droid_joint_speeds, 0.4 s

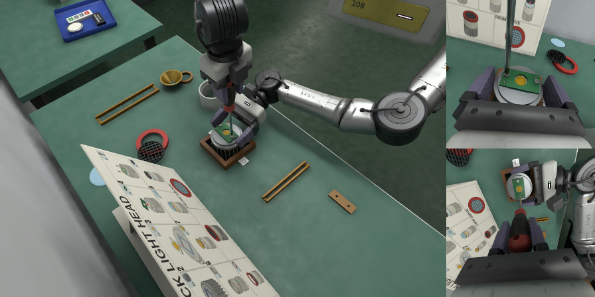R joints 110 35 -104 92 107 -87 -21, 560 -175 1065, -1 0 -100, -97 25 1, 32. L joints 66 -7 -98 83 -9 -82 -85, 547 -197 889, 95 -17 -26, -18 -98 0, 87. Torso joints 282. Base. Camera 940 120 1537, -43 -37 -82, -57 82 -7

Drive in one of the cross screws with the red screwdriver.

[-0.10, 0.02, 0.16, 0.01, -0.09, -0.10, -2.05, 1.00, 0.00, 0.00, 0.00, 0.01, 0.00, 0.00, 0.00, 0.18, -0.003, 0.000, 0.000, 0.000]
